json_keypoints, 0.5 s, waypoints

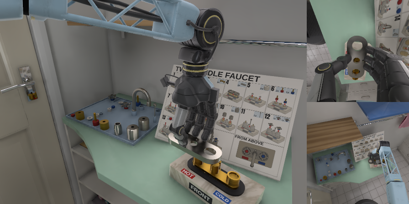R 664 -201 954, 2 1 -100, 99 -12 2, 36, tips 0 -31 176, 30 29 178, 0 29 179, -30 29 178. Camera 249 -393 1250, 72 56 -40, 61 -79 -1
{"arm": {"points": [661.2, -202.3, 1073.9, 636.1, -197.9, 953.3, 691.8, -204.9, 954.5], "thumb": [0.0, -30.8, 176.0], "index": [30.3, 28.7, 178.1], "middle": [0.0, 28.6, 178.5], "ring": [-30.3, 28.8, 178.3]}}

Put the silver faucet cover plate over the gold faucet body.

{"arm": {"points": [658.6, -269.0, 1061.9, 638.0, -265.0, 941.9, 678.7, -272.5, 941.8], "thumb": [0.0, 0.1, 163.0], "index": [30.3, 11.9, 173.1], "middle": [0.0, 11.7, 172.6], "ring": [-30.3, 11.9, 173.2]}}
